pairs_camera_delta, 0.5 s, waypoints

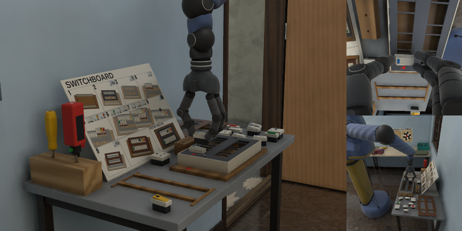R 82 44 1373, 2 97 22, 84 10 -53, 39, tips 0 -32 176, 15 30 178, -15 30 178. Camera 467, -2 -97 -23

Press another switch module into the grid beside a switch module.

position x=-1 y=+16 z=+2 rotation rx=+0.1 ry=+0.0 rz=+0.1 grip=-15 thumb thumb_x=+0 thumb_y=+8 thumb_z=-2 index index_x=+0 index_y=-6 index_z=-1 middle middle_x=+0 middle_y=-6 middle_z=-2
